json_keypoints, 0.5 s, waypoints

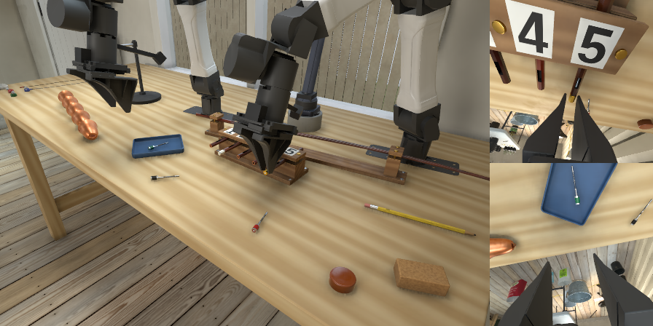R 398 -298 927, 24 -2 -97, 15 99 1, 60. L 362 68 855, 36 -6 -93, 15 99 -1, 15. Camera 830 306 1152, -74 -46 -48, -53 85 0
{"right": {"points": [368.8, -295.0, 1043.2, 392.0, -337.7, 926.4, 404.3, -258.1, 927.5]}, "left": {"points": [318.3, 75.3, 967.0, 364.3, 85.6, 855.2, 359.1, 50.7, 855.4]}}

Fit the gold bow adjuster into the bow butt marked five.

{"right": {"points": [369.4, -293.2, 1043.0, 391.3, -337.6, 926.6, 404.0, -258.1, 926.4]}, "left": {"points": [317.7, 75.3, 966.7, 363.1, 78.0, 855.2, 360.3, 58.2, 855.4]}}
